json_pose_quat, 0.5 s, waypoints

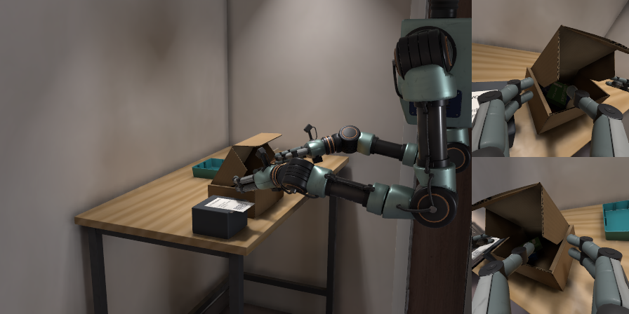R 521 -126 125, 85 47 -24, 41 -87 -27, 52, tips 0 -34 146, 12 34 147, -12 36 146. L 529 113 125, 81 -54 -24, -47 -84 27, 52, tips 0 34 146, 12 -34 146, -12 -35 146. Base. Camera -41 1454 537, 40 -89 -24, -91 -41 -1
{"right": {"position": [0.521, -0.126, 0.125], "rotation": [0.237, -0.782, -0.090, -0.570], "gripper": 0.052, "thumb": [0.000, -0.034, 0.146], "index": [0.012, 0.034, 0.147], "middle": [-0.012, 0.036, 0.146]}, "left": {"position": [0.529, 0.113, 0.125], "rotation": [0.260, 0.779, -0.118, 0.558], "gripper": 0.052, "thumb": [0.000, 0.034, 0.146], "index": [0.012, -0.034, 0.146], "middle": [-0.012, -0.035, 0.146]}, "base": [0.000, 0.000, 0.000]}

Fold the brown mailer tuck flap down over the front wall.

{"right": {"position": [0.522, -0.168, 0.172], "rotation": [0.281, -0.779, -0.196, -0.524], "gripper": 0.076, "thumb": [0.000, -0.047, 0.146], "index": [0.012, 0.046, 0.146], "middle": [-0.012, 0.046, 0.146]}, "left": {"position": [0.531, 0.154, 0.170], "rotation": [0.305, 0.771, -0.225, 0.512], "gripper": 0.076, "thumb": [0.000, 0.047, 0.146], "index": [0.012, -0.046, 0.146], "middle": [-0.012, -0.046, 0.146]}}
